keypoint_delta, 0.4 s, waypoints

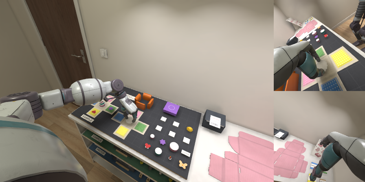R 695 188 64, 0 100 0, 63 0 77, 119, tips 21 -14 152, 30 130 154, 6 130 155. L -45 675 576, 0 100 0, -86 0 50, 20, tips 21 -29 153, 23 -84 155, 9 -56 80. Base. Head 39 37. Camera 723, 0 60 80, 100 0 0

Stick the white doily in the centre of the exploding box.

R501500500499501501499501500t500500500 L498502501513500493486500508t500495499i500505499m500501502 B500500500
